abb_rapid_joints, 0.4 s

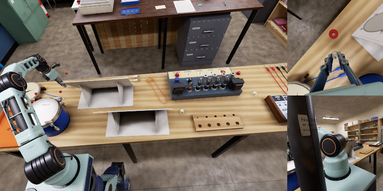R joints -29 57 -13 62 5 56 52, 662 222 85, 13 -8 -99, -53 -85 0, 21. Torso joints 392. Base. Camera -107 -418 945, 57 2 -82, -5 -100 -6
MoveAbsJ [-29.1,57.1,-13.4,61.9,5.1,56.5,51.7], vmax, fine, tool0;
g_MoveTo 21.1;
Set_torso [392.4];
Set_base [0.0,0.0,0.0];

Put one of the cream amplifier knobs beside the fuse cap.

MoveAbsJ [-27.1,49.9,-12.6,57.9,3.7,66.9,45.4], vmax, fine, tool0;
g_MoveTo 13.3;
Set_base [0.0,-0.1,0.0];
